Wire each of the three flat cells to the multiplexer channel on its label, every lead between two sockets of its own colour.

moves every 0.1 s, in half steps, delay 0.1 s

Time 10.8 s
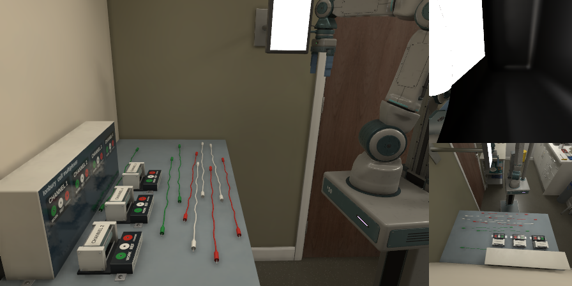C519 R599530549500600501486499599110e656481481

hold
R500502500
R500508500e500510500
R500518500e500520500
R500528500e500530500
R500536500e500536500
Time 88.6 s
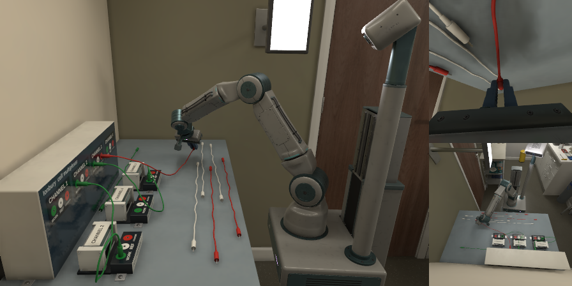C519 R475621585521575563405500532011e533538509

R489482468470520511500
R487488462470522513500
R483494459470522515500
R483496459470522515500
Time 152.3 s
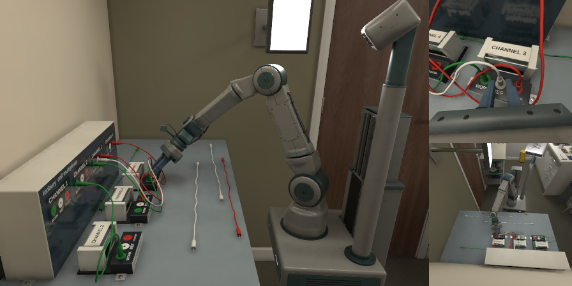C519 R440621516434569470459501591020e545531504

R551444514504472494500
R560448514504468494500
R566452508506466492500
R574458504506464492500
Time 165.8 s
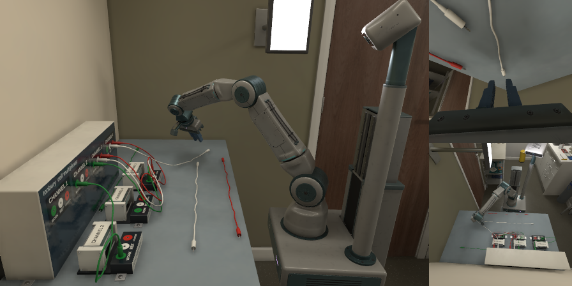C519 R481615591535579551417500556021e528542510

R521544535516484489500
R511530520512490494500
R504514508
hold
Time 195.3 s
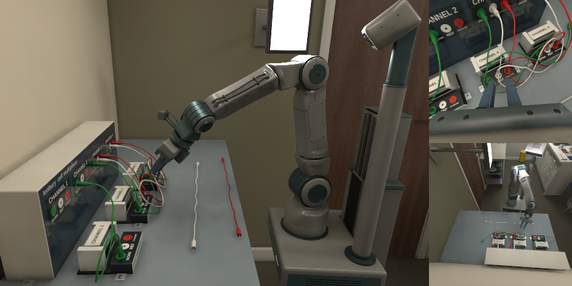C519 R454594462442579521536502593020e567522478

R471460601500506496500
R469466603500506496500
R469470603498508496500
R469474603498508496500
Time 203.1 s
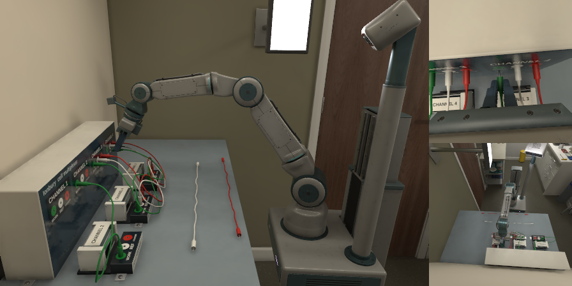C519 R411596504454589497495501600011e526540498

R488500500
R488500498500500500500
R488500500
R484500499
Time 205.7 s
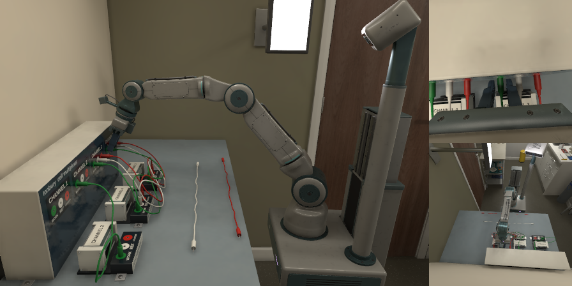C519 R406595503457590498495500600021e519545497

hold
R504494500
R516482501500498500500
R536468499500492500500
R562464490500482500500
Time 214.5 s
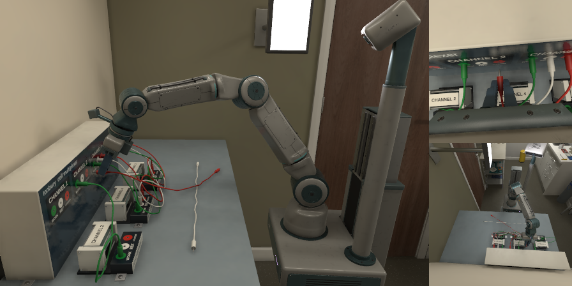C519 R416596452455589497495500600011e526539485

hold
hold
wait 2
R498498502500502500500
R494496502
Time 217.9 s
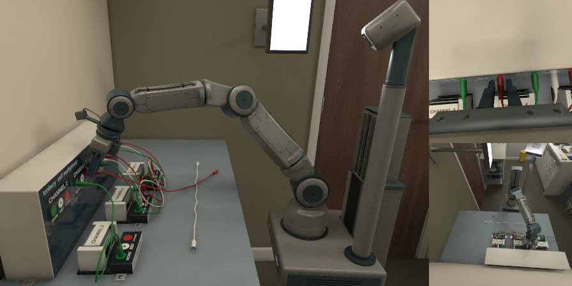C519 R409596452457590498496500600021e518545483

R516476501500498498500
R538462507500494492500
R561460518501488484500
R579470531503484478500
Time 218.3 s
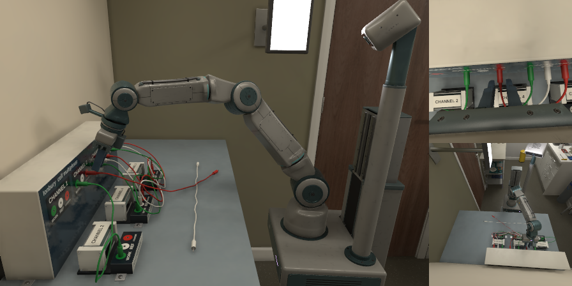C519 R415591453461592497493500600021e520543483

R591484541503480474500
R596500547505478470500
R596510553507478470500
R594516557507476470500
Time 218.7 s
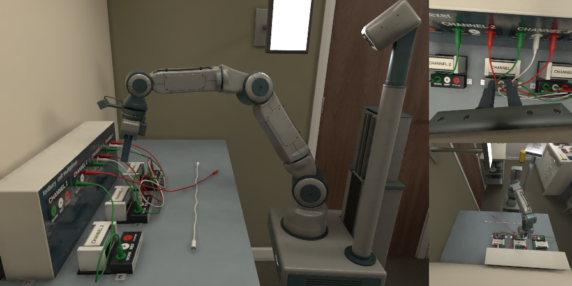C519 R434588462479598496478500598021e530536489

R592518563507476470500
R584520569509478470500
R577522576511478472500
R571522582513476472500e519494523
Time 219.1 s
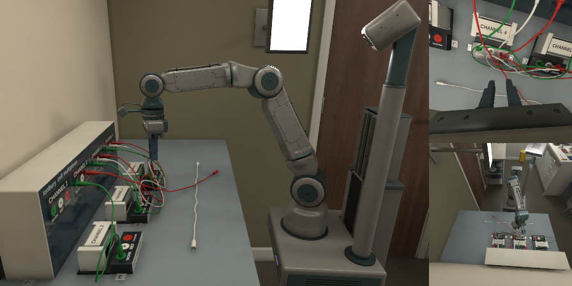C519 R451591474498600499464500593021e538532493

R563524588515476471500
R555526592515478471500
R553524592517478473500
R557522590517478475500
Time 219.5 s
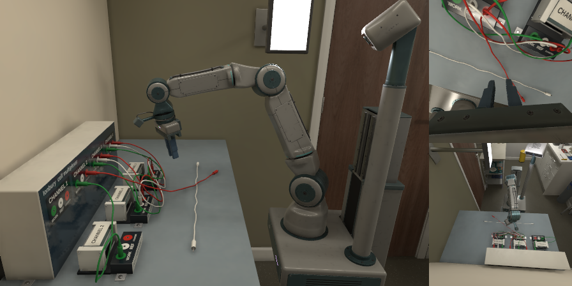C519 R466597494519597512446500584021e542531497

R563520588517478475500
R567522584519476477500
R569522582521476477500
R567530576521478477500
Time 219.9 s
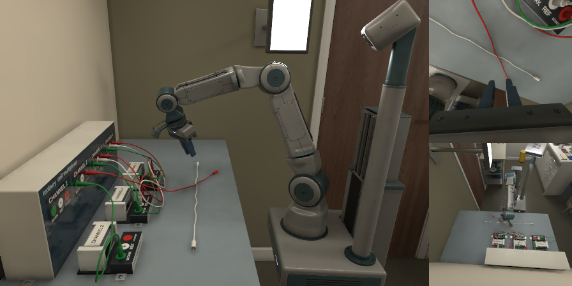C519 R480602513532590529432500574021e546529498

R558544570521478479500
R550558562521478481500
R538566553521478483500
R525564539520480487500
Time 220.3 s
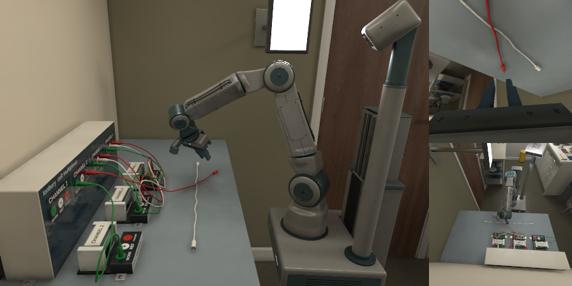C519 R492612528538579548421501562021e550528498

R515554528516486489500
R509536518510490494500
hold
R502502500502500500500
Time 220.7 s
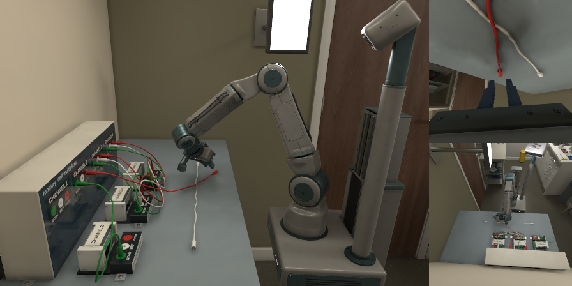C519 R495623533538571559415501553021e545530500

hold
R498500500500500500500
hold
R502502502
R510514514
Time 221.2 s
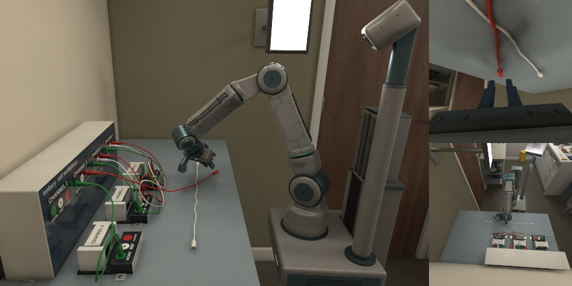C519 R495622533538571560416500554021e545530500

R517526525e501504516
R519534529e499506520
R519534527
R515528522
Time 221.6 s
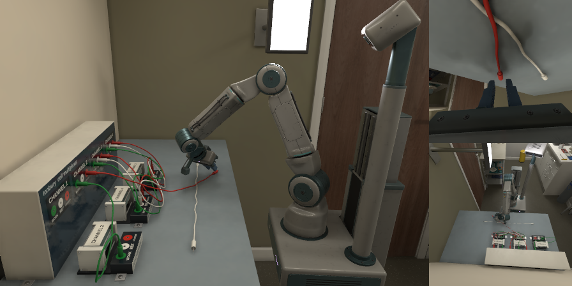C519 R498627537538571560416500554021e545531503

R509520516500498500495
R504512508
R504506504500500500500
hold
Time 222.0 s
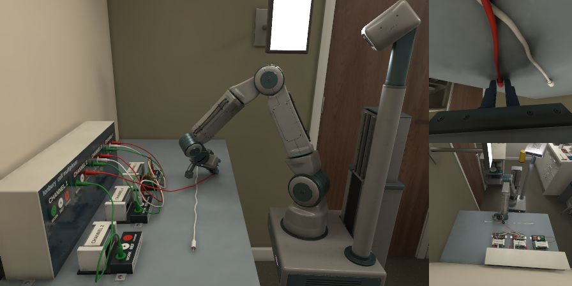C519 R500632541538571560415500553016e544532505

hold
R500500500500500500485
hold
hold
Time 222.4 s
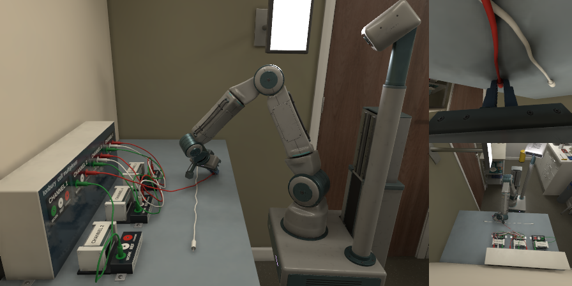C519 R500632541538571560415500553011e544532505

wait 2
R500498500
R500494500
R498482496
R496470492
R496456486
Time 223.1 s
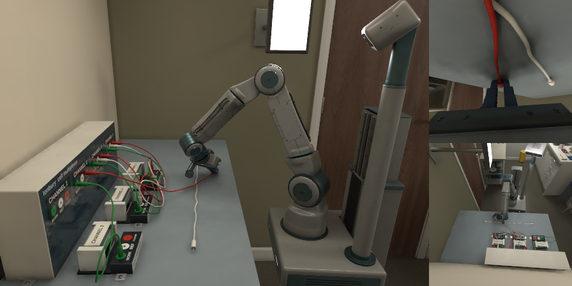C519 R500631541538571560415500553011e545531504

R494450486
R496466490
hold
R500498500
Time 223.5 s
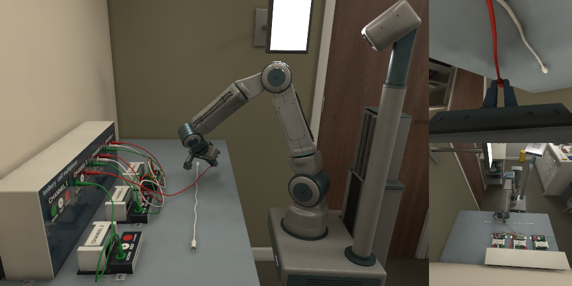C519 R499622538538571560415500553011e549529501

hold
hold
hold
R496484490494506504500
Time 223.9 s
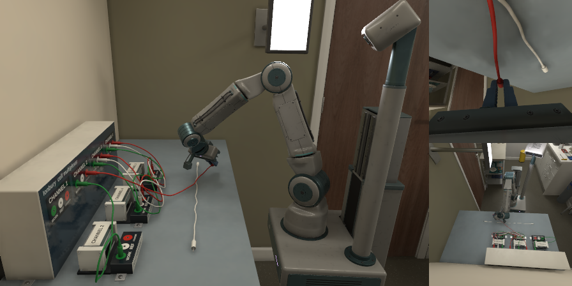C519 R499622538538571560415500553011e549529500

R491466472488512508500
R484464444482516513500
R477472423479520517500
R471480409477522519500
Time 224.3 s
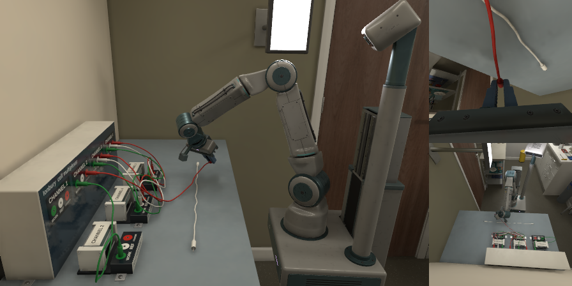C519 R496616530537579549421500561011e552527498

R471484403477522521500
R473488399477522521500
R475488399477522521500
R477488401479522523500
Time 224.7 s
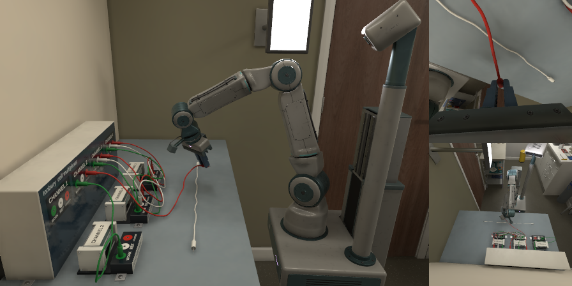C519 R490612509531591529432500573011e554526495

R481486399479522525500
R485486398481522525500
R487484400481522527500
R489484398483522527500
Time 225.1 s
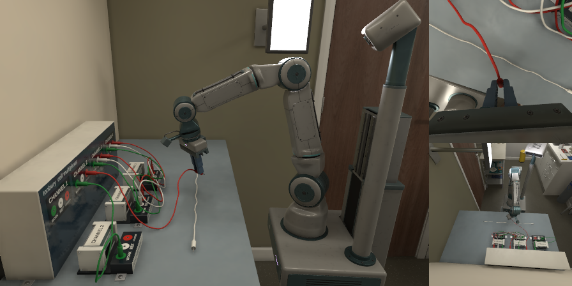C519 R486609487517598512445500583011e559524490

R491484400485522527500
R487484400485522527500
R481482403485522529500
R475482405487522528500
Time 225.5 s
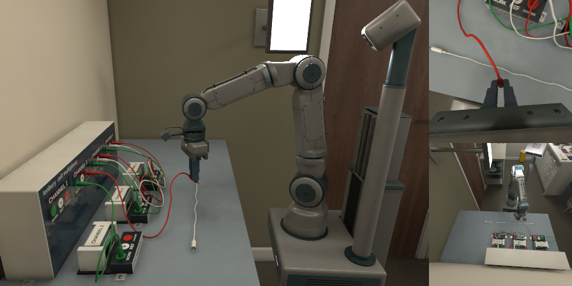C519 R483605465498600499459500591011e567522483

R467484407489522528500
R459484409489522530500
R453482412491522530500
R445482416493522530500
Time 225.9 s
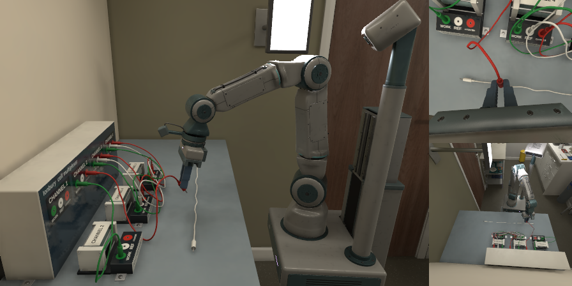C519 R476602445476597494475500597011e570522480

R439484420495522532500
R435492424495522532500
R432498426495522532500e432514494
R428518436497522532500
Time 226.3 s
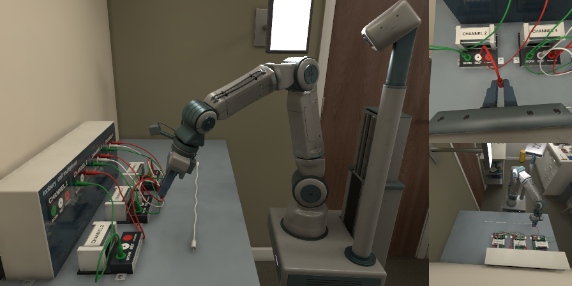C519 R463599428454589496491500600011e561524480

R428536448499522532500
R437556466501520530500
R447568484503518528500
R462564497503514520500
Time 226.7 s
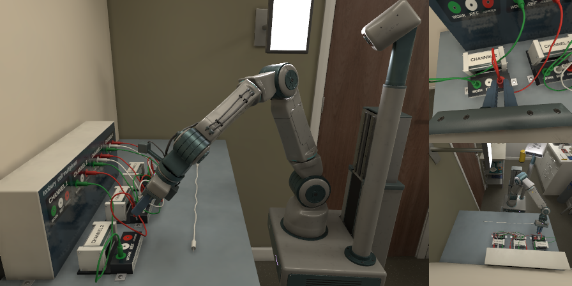C519 R449608418436577504507500600011e545528474

R474552505500508512500
R486530508
hold
hold
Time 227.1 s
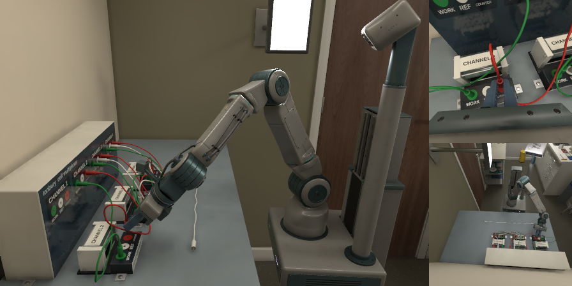C519 R444617418431572508512501599011e538532469

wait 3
R500500502
hold
R500500502
hold
hold
R498502502500500502500
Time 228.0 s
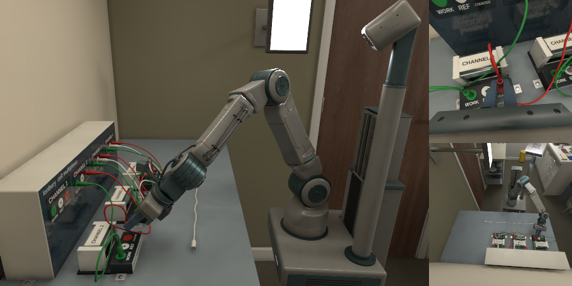C519 R444617418431572508512501599011e538532469

R498506502
R500510500498500504500
R500512500
R500510500500500500500
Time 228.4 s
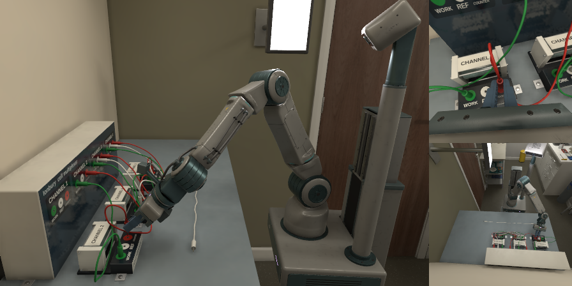C519 R444619419429570507512502599011e538532469

R500510500
R500510500
R500512500
R500516502
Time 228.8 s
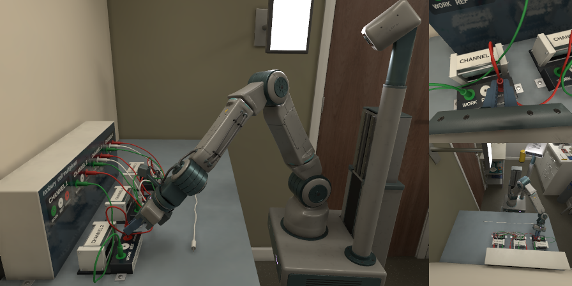C519 R444621418429570507512502599011e537533469

R500516502
R500520502
R500518502
R498524502
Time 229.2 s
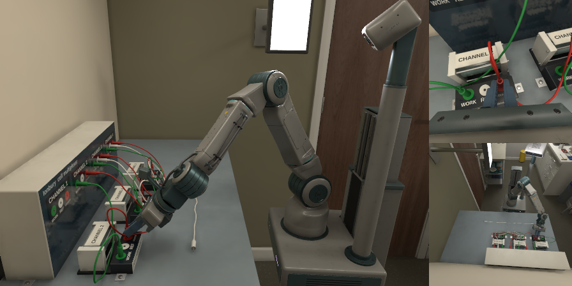C519 R444622418428569507512502599011e537533468

R498528502500500498500
R498530502
R498502500500500498500
hold
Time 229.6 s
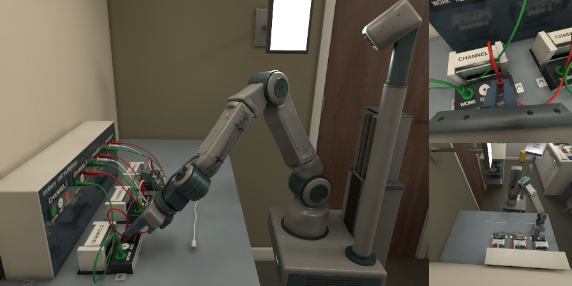C519 R444623418427568507512502599011e537533467

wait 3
R498500500
hold
R498498500
hold
hold
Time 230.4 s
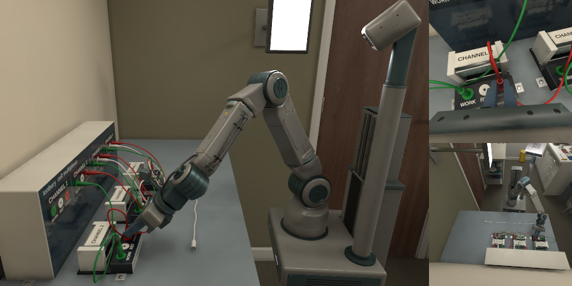C519 R444623418428569507512502599011e537533468

R498490500
R496484500500502498500
R496478500498508500500
R498474500498516504500
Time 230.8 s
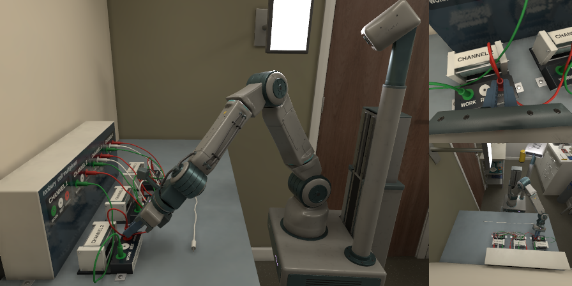C519 R444622418430571508513501599011e537533468

R498482500500526504500
R498496500500534500500
R500500498500536500500
R500498498500536500500
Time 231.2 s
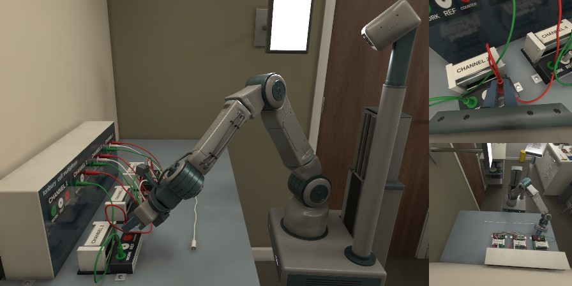C519 R443619418432570522533502594011e535535465

R500500500500538500500
R500500500500538500500
R500500500500538502500
R502500500500536502500
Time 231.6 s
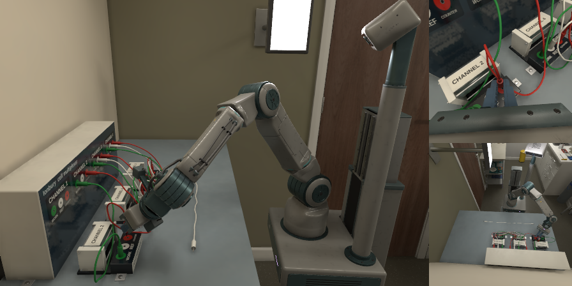C519 R443619418441570540558503582011e530540458

R500500500500534500500
R500500500500532500500
R500500500502520500500
hold
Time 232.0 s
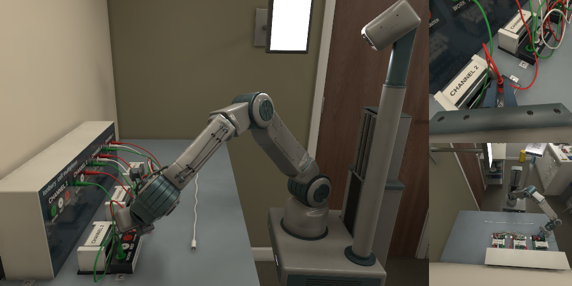C519 R443619418452570553576503565011e525546451

R502498500
hold
hold
hold
R500500502498500500500
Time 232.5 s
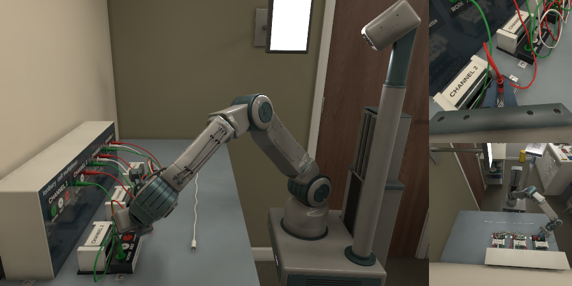C519 R443619418453569554577502564011e524547450

R500502502498500498500
R500504502
R500510500
R500512500
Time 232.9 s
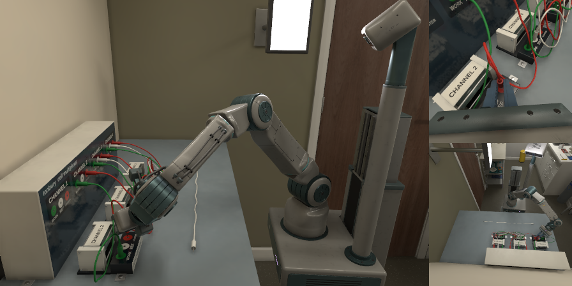C519 R443619418453570553576502564011e524547450

R500512500
R500510500
R500514500
R500516500
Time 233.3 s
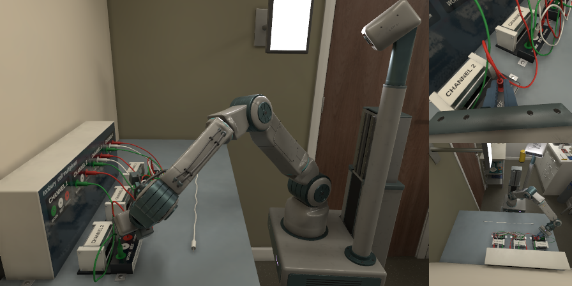C519 R443621418453570554577502564011e524548450

R500518500
R498518500
R498522500
R498526500
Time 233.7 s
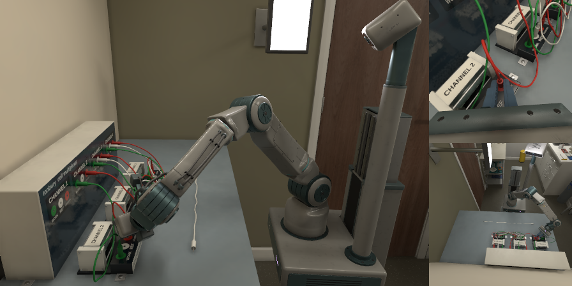C519 R444622418452569554577503564011e523548450

R498530500
R498534500
R498532500498500496500
R498502500500500500500
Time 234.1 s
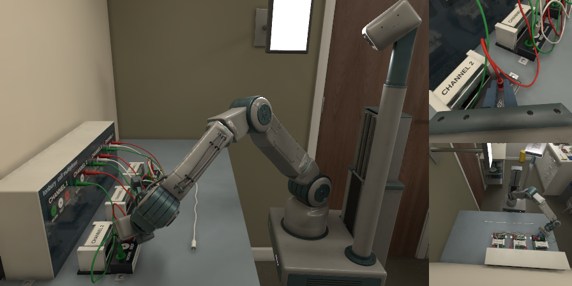C519 R444624418452569554577503564011e523548449

hold
R498502500
hold
hold
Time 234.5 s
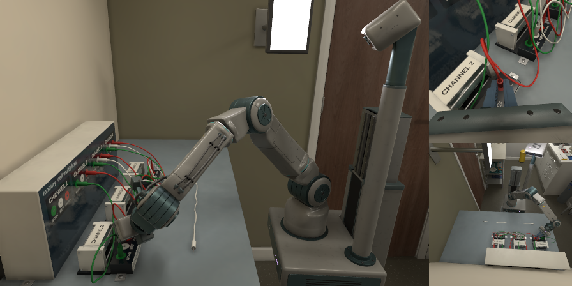C519 R444624418452569555577503564010e523548449

R498500500
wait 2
R498500500500500500510
hold
R500500500
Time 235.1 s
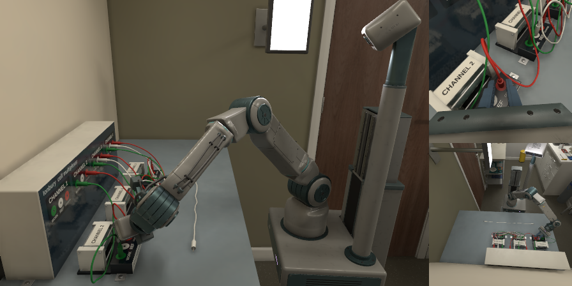C519 R443624418452569555577502564020e523548449

hold
R506490494500498500500
R514476486500494500500
R519468479498486498500
R519470479498476498500
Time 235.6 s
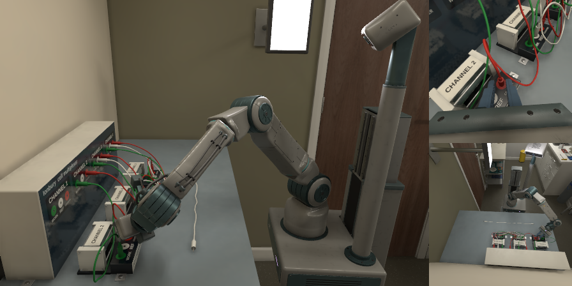C519 R445621417451569554575502566020e525547449

R520472485498470496500
R522474487496464496500
R522478491496462496500
R522480493498462494500
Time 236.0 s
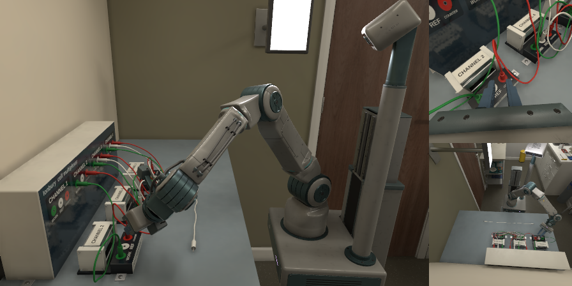C519 R449615413442571541560502580020e532540454

R524482495498462494500
R526482497498462494500
R528482499498462496500
R526482499500464496500
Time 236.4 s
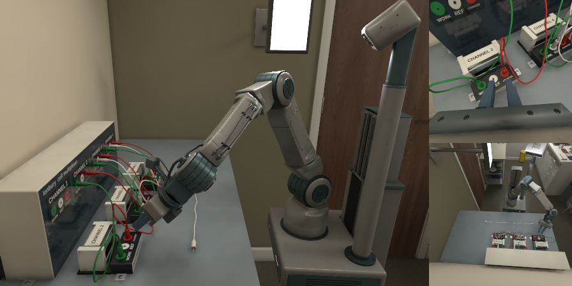C519 R454611412436574522534502594020e541532463

R526484501500464494500
R528486501500462494500
R528486505500462494500
R530484505500462494500
